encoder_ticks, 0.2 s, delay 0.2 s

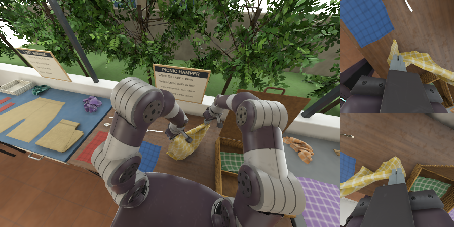R joints -9 23 28 80 9 39 -31, 530 -94 281, 17 12 -98, 55 -83 -1, 3. L joints -25 10 16 123 -24 30 97, 360 99 280, 13 16 -98, 78 -63 0, 2. Torso joints 808. Base. Head 15 48. Camera 19 20 882, 64 17 -74, 26 -97 0
1945,2312,2362,2956,2145,2489,1700,3,1762,2161,2235,3448,1772,2386,3155,2,808,0,0,2048,2219,2595

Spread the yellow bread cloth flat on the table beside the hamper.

1955,2326,2381,2984,2079,2516,1705,6,1748,2190,2254,3488,1948,2296,2969,0,808,0,0,2048,2218,2595
